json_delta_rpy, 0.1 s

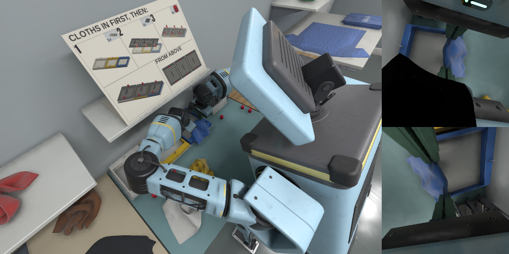R 541 -37 116, 20 -11 -97, 98 1 20, 4. L 537 55 115, 18 -43 -88, -98 -1 -19, 3. Base. Camera 68 438 821, 50 -41 -76, -71 -70 -9

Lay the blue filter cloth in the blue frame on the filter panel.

{"right": {"position": {"x": 5.2, "y": 0.1, "z": -4.2}, "rotation": {"roll": -0.1, "pitch": -0.4, "yaw": 0.0}, "grip": 0.02}, "left": {"position": {"x": 5.3, "y": -0.2, "z": -3.3}, "rotation": {"roll": 0.1, "pitch": -0.3, "yaw": 0.0}, "grip": 0.00}}
